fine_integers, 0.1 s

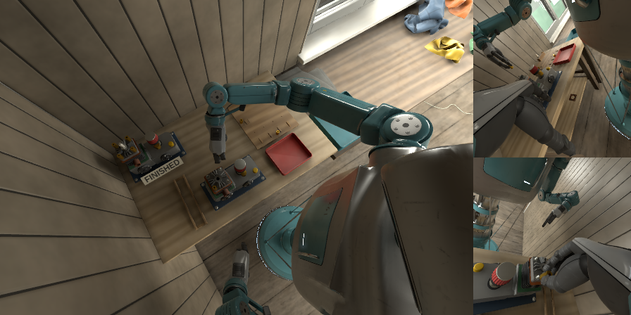R 484 -113 257, -2 9 -100, -33 94 9, 7, tips 15 34 124, 24 54 125, 7 56 126. L 280 183 173, 0 0 -100, -34 94 0, 64, tips 15 7 124, 15 -100 125, 7 -44 75. Base. Camera 303 118 993, 16 -31 -94, -92 -39 -3
48403,-11302,25688,5253,-30897,-1370,661,1533,3365,12449,2357,5405,12529,676,5648,12592,28035,18288,17301,5482,-30924,-14,6422,1536,729,12423,1480,-10030,12493,663,-4356,7454,0,0,0

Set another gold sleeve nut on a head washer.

48327,-8497,24468,6699,-30554,-1350,0,1483,4715,11999,2257,4955,12329,577,4798,12142,28020,18266,17317,5482,-30926,-1,6462,1544,715,12428,1478,-10103,12465,665,-4357,7466,2,7,0
